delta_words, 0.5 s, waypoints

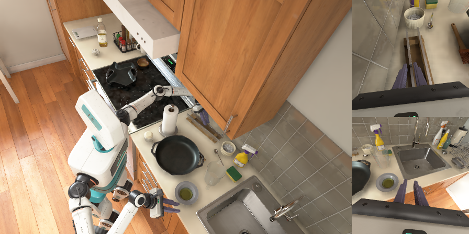R 146 1245 396, 76 64 7, 9 0 -100, 23. L 399 1439 1106, 42 81 -42, -71 0 -70, 23. Base. Camera 1473, 9 78 62, 99 -11 0

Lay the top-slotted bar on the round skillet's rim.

R right 0 L right 1 down 5 near 1 tipaway 0 close 23 B500500500
